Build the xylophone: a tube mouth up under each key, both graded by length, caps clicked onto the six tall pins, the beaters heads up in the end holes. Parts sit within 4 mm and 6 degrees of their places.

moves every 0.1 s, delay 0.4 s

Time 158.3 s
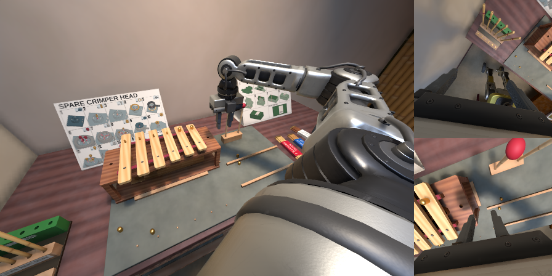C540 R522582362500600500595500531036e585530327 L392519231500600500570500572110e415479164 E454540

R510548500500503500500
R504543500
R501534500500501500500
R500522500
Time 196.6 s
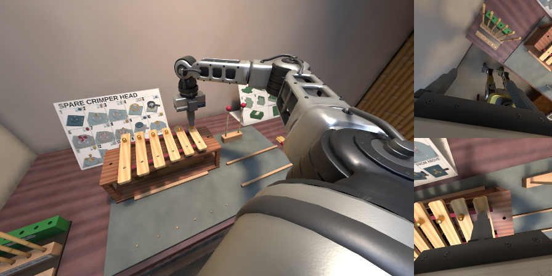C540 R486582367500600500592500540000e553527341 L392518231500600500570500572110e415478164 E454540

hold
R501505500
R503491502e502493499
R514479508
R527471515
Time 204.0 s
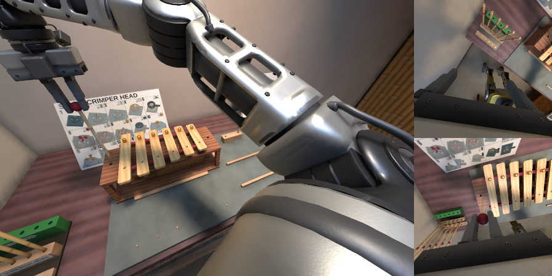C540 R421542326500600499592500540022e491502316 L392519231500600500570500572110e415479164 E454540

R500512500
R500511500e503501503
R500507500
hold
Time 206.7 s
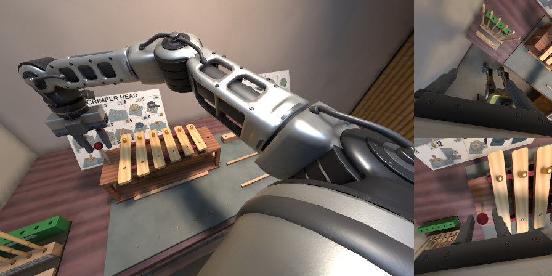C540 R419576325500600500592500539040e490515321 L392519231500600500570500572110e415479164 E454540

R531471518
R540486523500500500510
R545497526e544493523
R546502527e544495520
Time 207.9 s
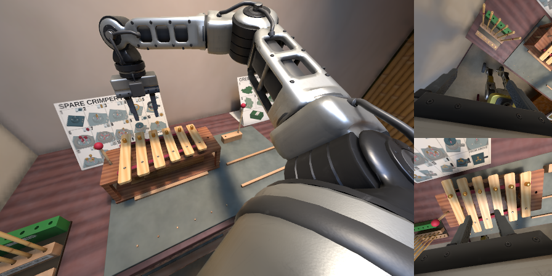C540 R456560346500600501592500539050e527505336 L392519231500600500570500572110e415479164 E454540

R545503526e534507497
R545503526e533510496
R545504527e529511496
R546504527
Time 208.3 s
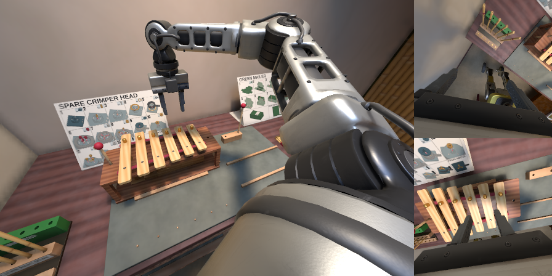C540 R475561358500600501592500539050e545509339 L392519231500600500570500572110e415479164 E454540

R546504526
R545503526
R545503527
R545504527
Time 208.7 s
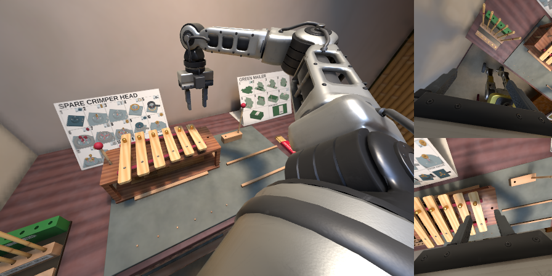C540 R495563369500600501592500539050e560513337 L392519231500600500570500572110e415479164 E454540

R545504526
R545504526
R545504526
R543504525500500500500
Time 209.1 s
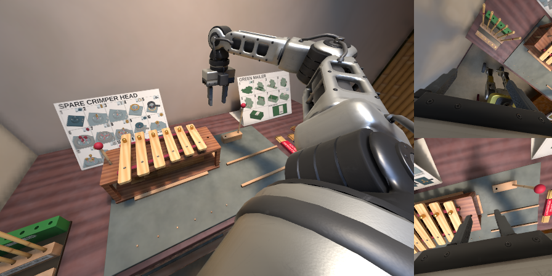C540 R515564381500600501592500539050e570518334 L392519231500600500570500572110e415479164 E454540

R534505520e500499500
R523506514e498496501
R511503507e498497502
R503501502e499501502
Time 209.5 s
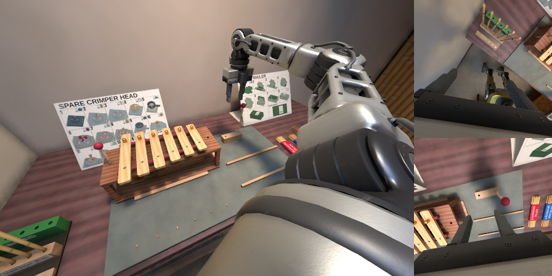C540 R535566392500600500592500539050e574522333 L392519231500600500570500572110e415479164 E454540

hold
hold
R500508500
R500517500
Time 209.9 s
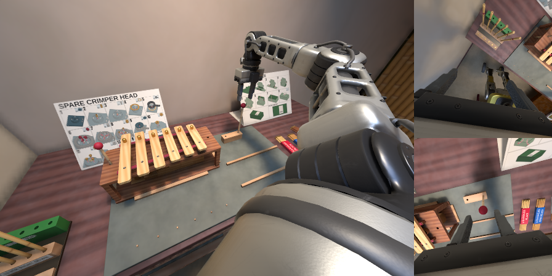C540 R546568398500600500592500539050e574521333 L392519231500600500570500572110e415479164 E454540

R500520500
R500518500
R500514500
R500511500
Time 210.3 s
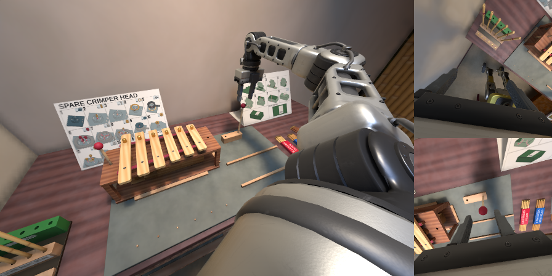C540 R546568399500600500592500539050e574522333 L392519231500600500570500572110e415479164 E454540

R500506500
R500502500
hold
R500500500500499500460
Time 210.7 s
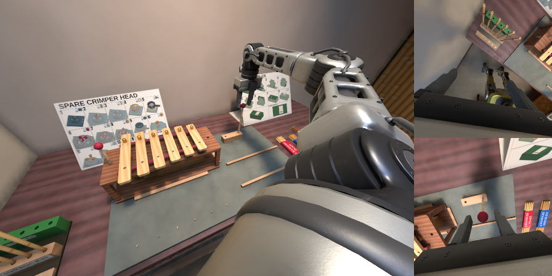C540 R546576399500600500592500539050e575524333 L392519231500600500570500572110e415479164 E454540

R500500500500499500460
R500500500500500500460
hold
hold
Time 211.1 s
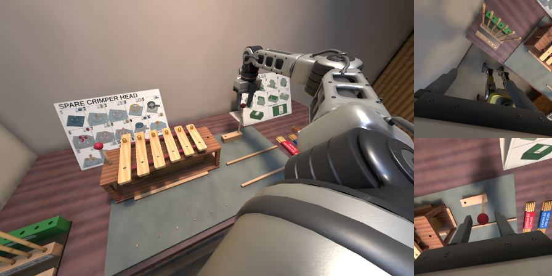C540 R546579399500600500592500539050e575524333 L392519231500600500570500572110e415479164 E454540

hold
R500490500
R500479500
R499466500
R497459497
R489458490
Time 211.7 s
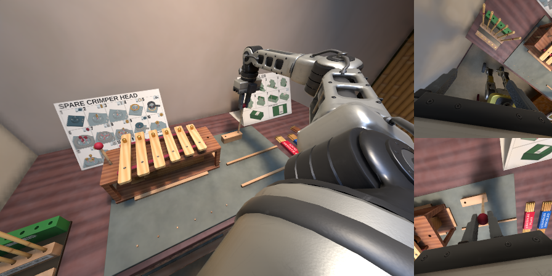C540 R546579399500600500592500540021e575525333 L392519231500600500570500572110e415479164 E454540

R480462482
R472471475e500490499
R467480470e502492497
R465485468499500500500
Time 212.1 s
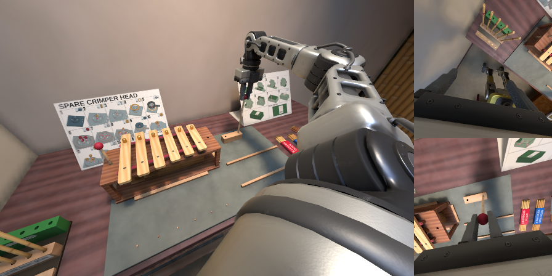C540 R545568398500600500592500540021e574522333 L392519231500600500570500572110e415479164 E454540

R464486468
R464486468
R465486467
R465486468
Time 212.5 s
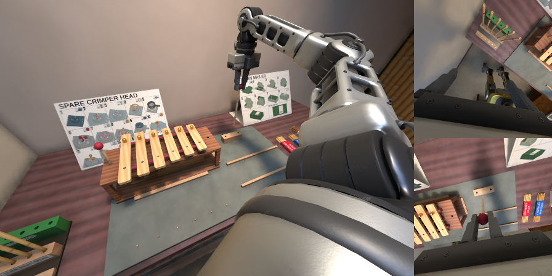C540 R534552388500600501592500540021e575518332 L392519231500600500570500572110e415479164 E454540

R466487470
R473492476
R481497483
R491499491
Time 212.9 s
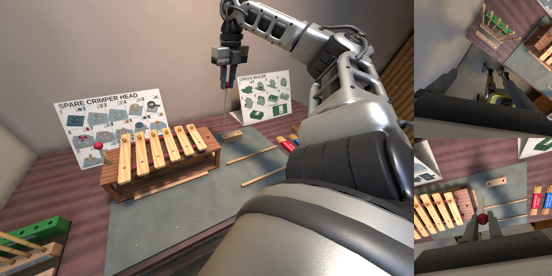C540 R519546374500600500592500540021e572515332 L392519231500600500570500572110e415478164 E454540

hold
R500500500
hold
hold
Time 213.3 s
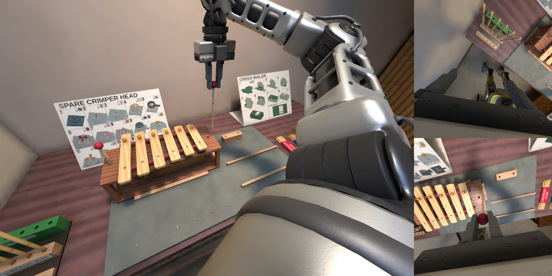C540 R507542363500600500592500540021e568511334 L392519231500600500570500572110e415478164 E454540

R497502499
R494504498
R493505497e498496500
R494505497501500500500
R496507498
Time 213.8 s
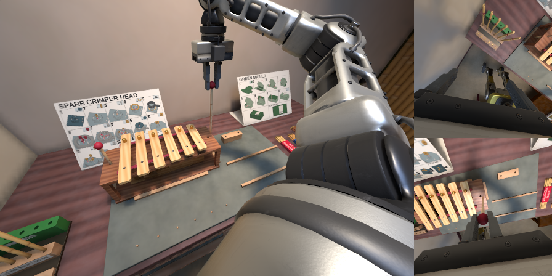C540 R506542363500600500592500540021e568511334 L392519231500600500570500572110e415478164 E454540

R499511499
R500513500
R500512500
R500507500
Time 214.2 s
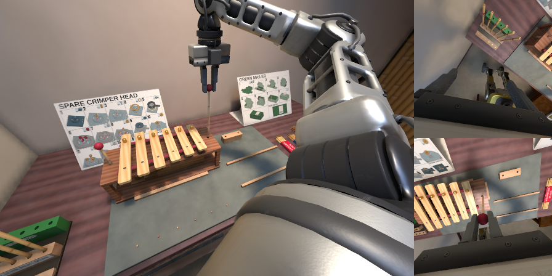C540 R504544362500600500592500540021e567511334 L392519231500600500570500572110e415479164 E454540

hold
hold
R500511500
R500524500
